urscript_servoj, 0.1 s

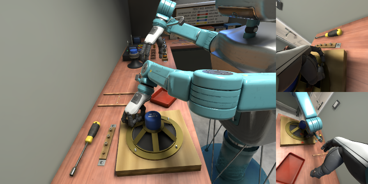R joints 123 50 -71 123 94 -83 43, 459 -136 1063, 0 0 -100, 83 56 0, 81, tips 15 -1 124, 21 94 126, 4 95 126. L joints 116 12 -104 93 69 -96 120, 581 71 876, 0 0 -100, -76 -65 0, 1, tips 9 -35 106, 28 -58 108, 7 -44 76. Torso joints 177. Base. Camera 575 529 1310, -3 -85 -53, -99 10 -10
servoj([2.1518, 0.8774, -1.2450, 2.1399, 1.6350, -1.4491, 0.7428]) # right
rq_move(41) # right
set_thumb([0.015, -0.001, 0.124]) # right
set_index([0.021, 0.094, 0.126]) # right
set_middle([0.004, 0.095, 0.126]) # right
servoj([2.0264, 0.2120, -1.8226, 1.6146, 1.2024, -1.6776, 2.0917]) # left
rq_move(253) # left
set_thumb([0.009, -0.035, 0.106]) # left
set_index([0.028, -0.058, 0.108]) # left
set_middle([0.007, -0.044, 0.076]) # left
set_torso([0.177])
set_base([0.000, 0.000, 0.0000])

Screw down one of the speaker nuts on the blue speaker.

rq_move(40) # right
set_thumb([0.015, -0.002, 0.124]) # right
set_index([0.021, 0.095, 0.126]) # right
set_middle([0.004, 0.096, 0.125]) # right
servoj([2.0262, 0.2128, -1.8226, 1.6159, 1.2017, -1.6771, 2.0923]) # left
rq_move(241) # left
set_thumb([0.018, -0.032, 0.106]) # left
set_index([0.020, -0.062, 0.108]) # left
set_middle([0.007, -0.044, 0.075]) # left
set_base([0.000, 0.000, -0.0001])
